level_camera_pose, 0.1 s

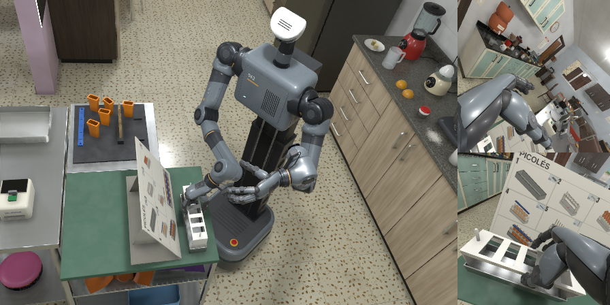R 93 1368 871, 5 97 -24, -99 2 -11, 34, tips 18 11 123, 26 78 125, 6 45 63, -14 43 56. L 195 988 762, -92 16 35, 33 -14 93, 96, tips 17 13 122, 29 -106 123, 6 -107 125, -18 -107 121. Base. Camera 2351, 13 75 65, 99 -17 0
R523842468505597476401502489034t500500500i500500500m500500500r500500500 L549747440408516535533486593096t500500500i500500500m500500500r500500500 B500500500

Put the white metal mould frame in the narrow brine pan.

R523845468505597475401502489019t504525496i498476494 L549747441
